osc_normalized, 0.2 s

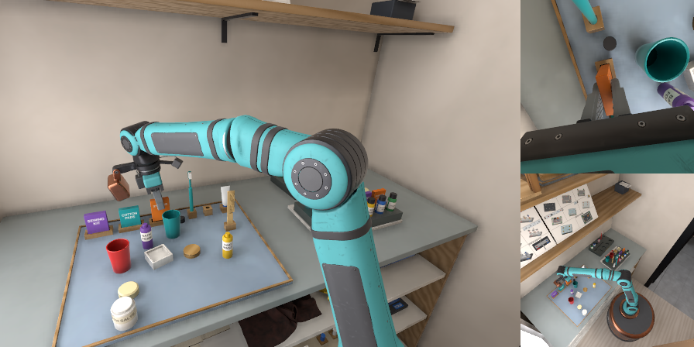R 723 349 81, 0 -15 -99, -100 1 0, 15. Camera -88 405 557, 81 -41 -42, -43 -90 5

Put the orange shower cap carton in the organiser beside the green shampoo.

[0.071, -0.153, 0.129, -0.003, 0.002, 0.029, 0.77]
